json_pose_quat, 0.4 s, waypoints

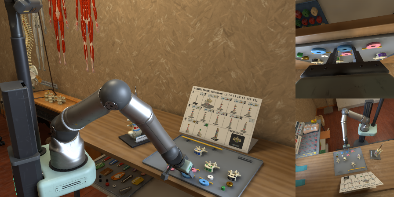R 502 -248 21, 59 18 -79, -29 96 0, 45. Base. Camera -198 -1058 754, 49 81 -33, 85 -52 -1
{"arm": {"position": [0.502, -0.248, 0.021], "rotation": [0.321, -0.140, 0.935, 0.046], "gripper": 0.045}, "base": [0.000, 0.000, 0.000]}

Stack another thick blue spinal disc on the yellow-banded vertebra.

{"arm": {"position": [0.502, -0.246, 0.049], "rotation": [0.321, -0.142, 0.935, 0.051], "gripper": 0.038}}
